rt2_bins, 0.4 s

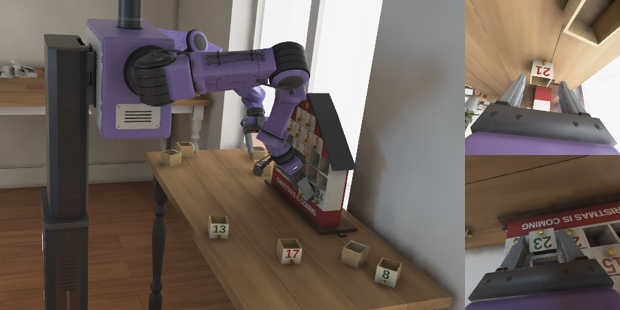R 561 -92 878, 58 0 -82, -1 100 0, 63. L 598 315 854, -1 -57 -82, 100 -4 1, 66. Base. Camera -223 -1455 1505, 35 88 -33, 94 -34 9

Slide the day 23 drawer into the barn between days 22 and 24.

0 123 148 128 128 128 128 83 128 128 128 128 128 128 75 128 128 128
